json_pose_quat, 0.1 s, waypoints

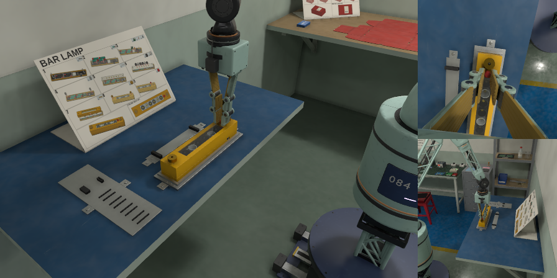R 326 -530 870, 0 1 -100, 1 100 1, 14. Base. Camera 1060 -37 1408, -66 -49 -58, -60 80 0
{"arm": {"position": [0.326, -0.530, 0.870], "rotation": [0.000, -0.007, -1.000, -0.003], "gripper": 0.014}, "base": [0.000, 0.000, 0.000]}

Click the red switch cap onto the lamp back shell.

{"arm": {"position": [0.326, -0.531, 0.868], "rotation": [0.001, -0.002, -1.000, -0.001], "gripper": 0.007}}
